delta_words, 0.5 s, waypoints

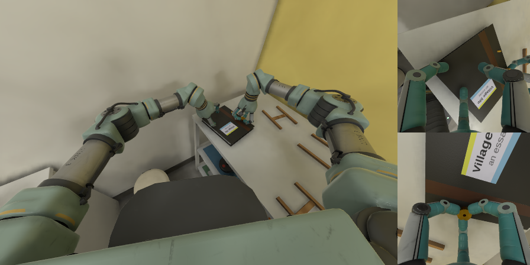R 246 538 523, 0 100 0, -42 0 91, 17, tips 0 -16 131, 15 8 131, -15 7 131. L 73 514 523, 41 85 34, 66 -53 53, 64, tips 0 40 146, 35 -21 146, -34 -20 146. Base. Head -8 51. Camera 1341, 0 78 63, 100 0 0

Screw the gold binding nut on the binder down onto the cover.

R left 1 up 2 away 1 tipaway 0 open 8t500495500i504502500m496503500 L down 7 near 2 tipaway 0 open 6t500500500i500495501m497494502 B500500500
